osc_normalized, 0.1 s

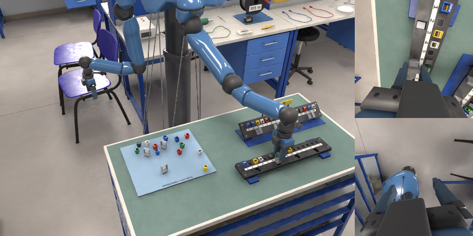R 271 -399 -7, 0 0 -100, -42 -91 0, 94. L 285 811 91, 0 0 -100, -58 -82 0, 31. Base. Camera 1400 1024 1148, -65 -44 -62, -55 84 -3

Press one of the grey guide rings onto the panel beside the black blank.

[0.000, 0.000, 0.000, 0.000, 0.000, 0.000, -1.00, -0.003, 0.002, 0.000, 0.000, 0.000, 0.000, 1.00, 0.000, 0.000, 0.000]
